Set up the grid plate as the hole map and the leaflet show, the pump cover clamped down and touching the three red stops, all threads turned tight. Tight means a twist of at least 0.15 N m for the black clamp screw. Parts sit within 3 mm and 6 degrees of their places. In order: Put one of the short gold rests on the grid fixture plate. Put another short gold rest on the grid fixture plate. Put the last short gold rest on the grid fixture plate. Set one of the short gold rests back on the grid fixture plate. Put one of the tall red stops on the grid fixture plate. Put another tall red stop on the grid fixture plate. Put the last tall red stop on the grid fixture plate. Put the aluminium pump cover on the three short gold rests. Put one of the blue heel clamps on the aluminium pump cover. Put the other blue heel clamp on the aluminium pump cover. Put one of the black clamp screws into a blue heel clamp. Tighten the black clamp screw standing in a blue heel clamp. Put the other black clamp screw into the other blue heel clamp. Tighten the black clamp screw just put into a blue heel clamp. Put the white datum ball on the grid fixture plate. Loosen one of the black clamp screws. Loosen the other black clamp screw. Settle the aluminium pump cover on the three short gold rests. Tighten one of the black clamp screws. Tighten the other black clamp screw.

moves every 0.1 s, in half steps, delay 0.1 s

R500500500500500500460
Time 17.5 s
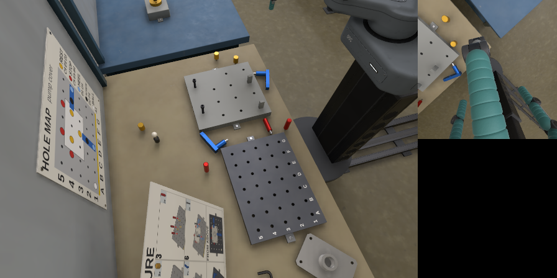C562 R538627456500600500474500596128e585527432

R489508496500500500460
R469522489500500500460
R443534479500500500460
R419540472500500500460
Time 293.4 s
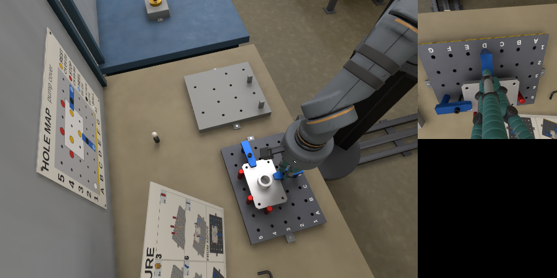C562 R547664312499600500580501440011e582553340

R500500500500502500513
hold
hold
hold
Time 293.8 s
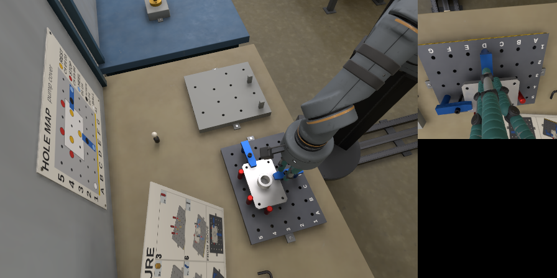C562 R547664312499600500580501439021e582553340

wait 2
R500500500
R500498500
hold
R500498500
hold
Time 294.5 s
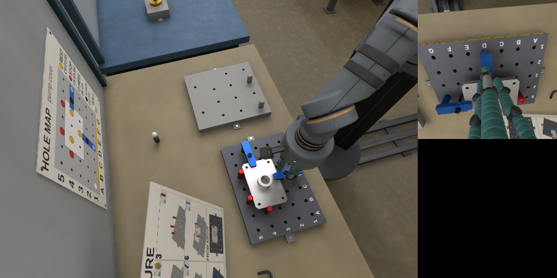C562 R547664312499600501580501439025e582552340

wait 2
R500482500
R500464500
R500456500
R500460500
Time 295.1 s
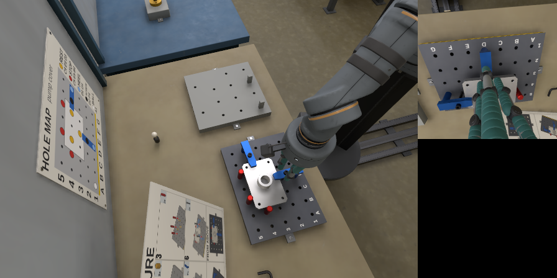C562 R547660312499600500580501439025e584550341

R500476500
R500492500
hold
hold
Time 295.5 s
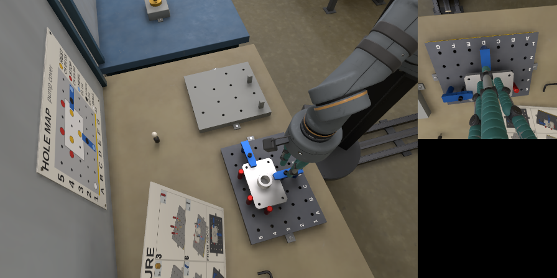C562 R547654312499600500580501440025e585548343

B503498495
B512492482
B524484465
R492504499500500497500 B534477449
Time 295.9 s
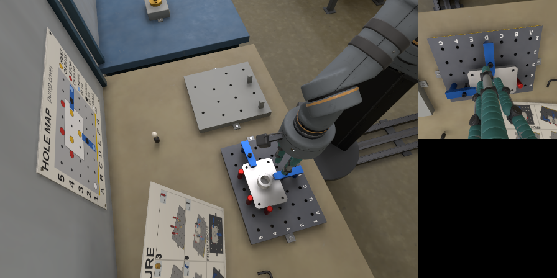C562 R540654315499600500578501437025e582548344

B540474440
B541476440
B537481447
R504498499 B529487459
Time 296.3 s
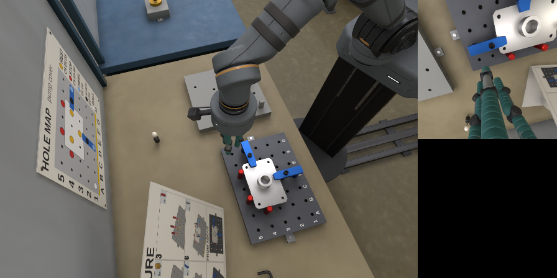C562 R503655331500600501565500424025e551548352

B516494477
hold
hold
hold
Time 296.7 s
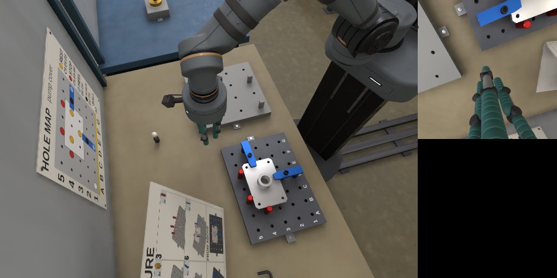C562 R493655337501600500561500421025e537548357

hold
hold
hold
hold
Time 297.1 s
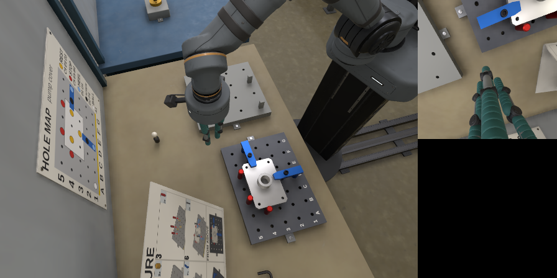C562 R493655337500600501561500421025e538548356

R477500506498498501513
R447502514500496503500
R419500523498494504500
R403494526498492507500
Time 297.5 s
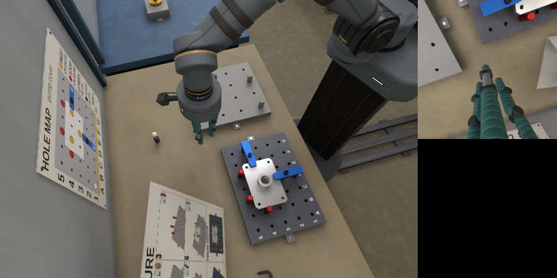C562 R486654339499600500563501422034e535550357

R394492530496490508500
R391494527497490510500
R390504528497490510500
R397514525496492508500
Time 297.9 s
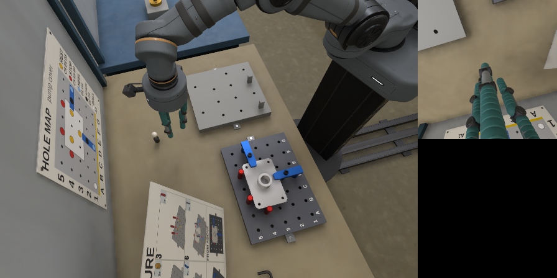C562 R463653345494600499568503427038e523561363

R425526518498494507500
R453534509
R479522499
R493508498
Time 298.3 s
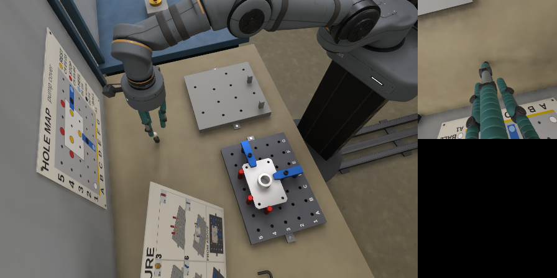C562 R449659348491600498570504429038e512578368

hold
hold
R496516498498498501500
R493534495
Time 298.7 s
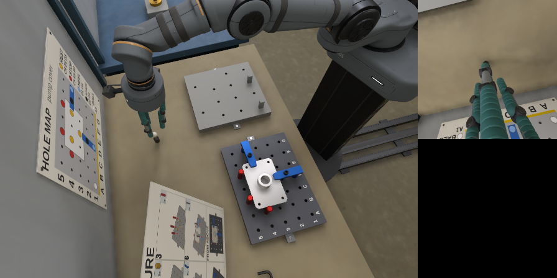C562 R449659348490599497570505429038e512579368

R495544497498500501500
R493544498
R494542499
R494536499
